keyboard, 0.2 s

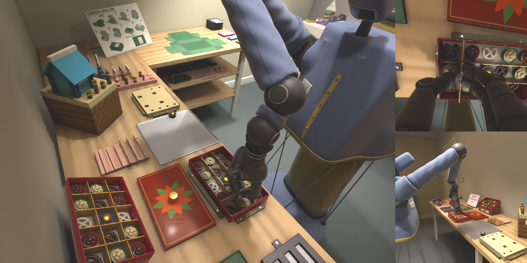R 168 614 440, -2 100 6, -53 -7 85, 0, tips 0 -10 176, 15 9 178, -15 9 178. Base. Camera 674, 3 65 76, 100 -5 0

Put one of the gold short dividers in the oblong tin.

> f4
